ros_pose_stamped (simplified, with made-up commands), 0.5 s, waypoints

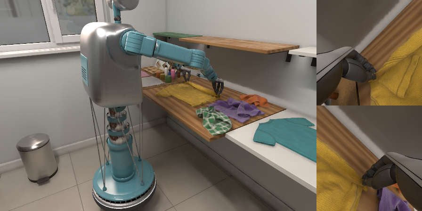R 685 -177 827, 14 0 -99, 99 1 14, 0, tips 15 39 125, 22 49 125, 4 50 125. L 678 172 829, 14 -1 -99, -99 4 -14, 0, tips 15 -40 125, 22 -52 126, 6 -51 126. Base. Camera -313 -1118 1328, 44 80 -41, 87 -49 -2
right_pose: {position: {x: 0.6849, y: -0.1767, z: 0.8272}, orientation: {x: 0.703, y: 0.707, z: 0.051, w: 0.049}}
right_gripper: {position: 0.0000}
right_thumb: {thumb_x: 0.0146, thumb_y: 0.0389, thumb_z: 0.1249}
right_index: {index_x: 0.0218, index_y: 0.0492, index_z: 0.1253}
right_middle: {middle_x: 0.0043, middle_y: 0.0498, middle_z: 0.1252}
left_pose: {position: {x: 0.6783, y: 0.1719, z: 0.8285}, orientation: {x: -0.689, y: 0.721, z: -0.051, w: 0.048}}
left_gripper: {position: 0.0000}
left_thumb: {thumb_x: 0.0145, thumb_y: -0.0400, thumb_z: 0.1252}
left_index: {index_x: 0.0220, index_y: -0.0518, index_z: 0.1258}
left_middle: {middle_x: 0.0064, middle_y: -0.0514, middle_z: 0.1258}
base: {forward: 0.0000, left: 0.0000, turn_left: 0.000}

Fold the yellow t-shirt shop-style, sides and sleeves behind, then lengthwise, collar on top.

right_pose: {position: {x: 0.6599, y: -0.1779, z: 0.8162}, orientation: {x: 0.705, y: 0.709, z: 0.009, w: 0.008}}
right_thumb: {thumb_x: 0.0209, thumb_y: 0.0790, thumb_z: 0.1031}
right_index: {index_x: 0.0179, index_y: 0.0225, index_z: 0.1106}
right_middle: {middle_x: 0.0051, middle_y: 0.0369, middle_z: 0.1180}
left_pose: {position: {x: 0.6493, y: 0.1726, z: 0.8174}, orientation: {x: -0.691, y: 0.723, z: -0.010, w: 0.007}}
left_thumb: {thumb_x: 0.0201, thumb_y: -0.0809, thumb_z: 0.1027}
left_index: {index_x: 0.0181, index_y: -0.0257, index_z: 0.1121}
left_middle: {middle_x: 0.0047, middle_y: -0.0371, middle_z: 0.1174}
base: {forward: -0.0002, left: 0.0000, turn_left: 0.000}
